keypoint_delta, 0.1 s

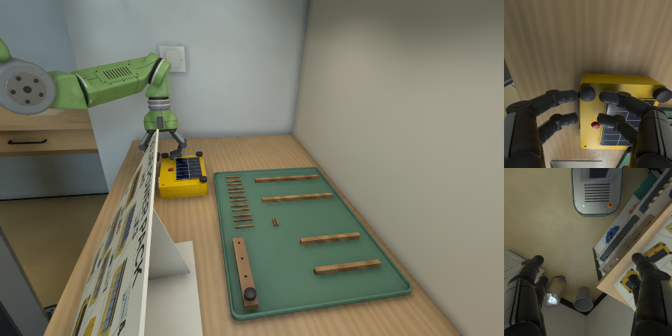R -449 179 55, 0 100 0, 68 0 73, 126, tips 18 -74 147, 18 74 147, -18 74 147, -18 -74 147. L -245 389 730, 4 99 -15, 97 0 24, 28, tips 18 22 131, 18 -22 130, -18 -21 131, -18 21 131. Base. Camera 1237, 2 49 87, 100 -5 0

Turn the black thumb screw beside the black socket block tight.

R500500500500500500500500500r500500500 L501500500505500530527500488t500500500i500499500m500500500r500500500 B500500500
